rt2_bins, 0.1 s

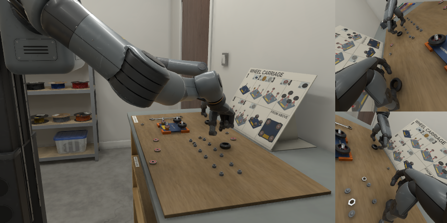R 592 -23 953, 0 0 -100, 80 61 0, 26, tips 17 17 107, 27 75 109, 6 44 75, -13 40 67. L 657 246 934, 0 -1 -100, -35 94 -1, 27, tips 17 -16 107, 27 -76 109, 6 -44 75, -13 -41 66. Base. Camera 243 -835 1243, 19 95 -23, 98 -19 0

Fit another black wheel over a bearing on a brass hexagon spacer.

0 131 121 124 128 128 131 185 128 128 128 128 128 128 128 128 128 128 128 128 128 128 128 128 128 128 184 128 128 128 128 128 128 128 128 128 128 128 128 128 128 128
